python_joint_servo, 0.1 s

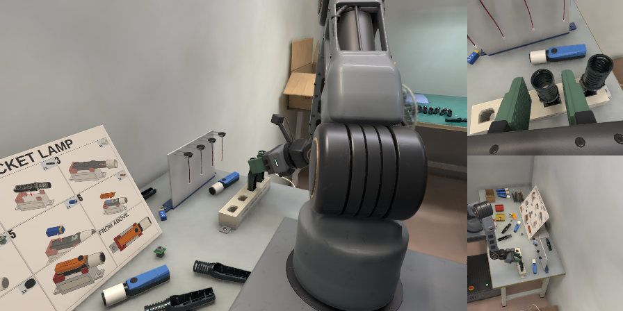R joints 72 42 125 -71 -59 14, 333 -357 128, 89 -12 -44, -14 -99 0, 38. Torso joints 577. Base. Camera 47 375 490, 41 -82 -40, -90 -44 0
arm.servo_j([1.264, 0.730, 2.175, -1.247, -1.026, 0.252])
arm.gripper.move(0.038)
torso.move(0.577)
base.move(0.000, 0.000, 0.000)

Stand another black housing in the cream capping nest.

arm.servo_j([1.288, 0.635, 2.258, -1.293, -0.970, 0.250])
